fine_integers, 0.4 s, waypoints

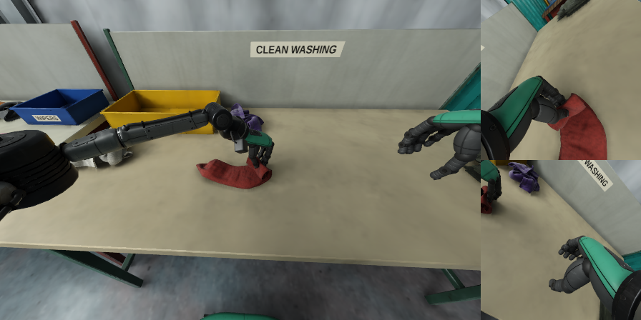R 440 -359 1001, 0 1 -100, 100 10 0, 59, tips 15 10 124, 21 84 126, 4 84 126, -12 85 122, -28 87 109. L 556 -42 868, 3 -9 -100, -40 91 -9, 7, tips 14 -31 126, 21 -54 127, 3 -53 127, -13 -47 122, -28 -49 110. Base. Head 3 32. Camera 177 4 1234, 73 4 -68, 5 -100 -1
44012,-35899,100097,-21043,-23188,-69,5949,1474,954,12443,2093,8416,12552,400,8390,12559,-1219,8548,12194,-2775,8663,10897,55557,-4160,86774,-6366,30609,-1466,693,1420,-3146,12609,2095,-5402,12665,345,-5276,12738,-1268,-4744,12221,-2807,-4920,10954,0,0,0,500,5498

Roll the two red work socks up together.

44025,-35929,100099,-21046,-23189,-62,5932,1481,968,12446,2095,8399,12551,398,8298,12557,-1221,8531,12193,-2775,8667,10895,55337,-3703,86773,-5204,30392,-4228,0,1590,-5078,12031,2004,-4287,12267,386,-4610,12400,-1250,-4665,12184,-2800,-4916,10954,-2,-19,1,497,5498
